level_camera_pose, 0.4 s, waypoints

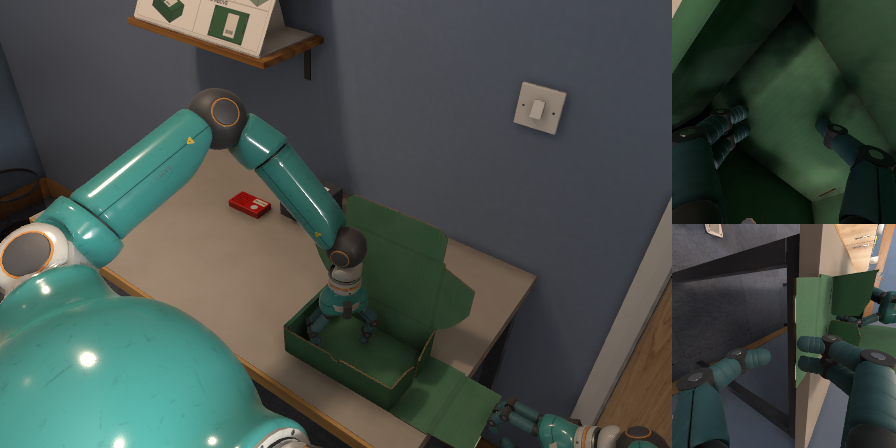R 294 873 560, -68 54 48, -45 -84 30, 26, tips 0 -22 129, 12 21 130, -12 21 130. L 29 853 745, -1 100 0, 99 1 17, 73, tips 0 44 145, 12 -46 146, -12 -46 146. Base. Camera 871, 1 61 79, 100 -2 0
R574718390432554548455416530026t500500500i500500500m500500500 L507713436499600500599501517073t500500500i500500500m500500500 B500500500

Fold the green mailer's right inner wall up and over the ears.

R571718392432555548454416531025t500501500m500499500 L506717436500600500599500516072t500502501i500504501m500503501
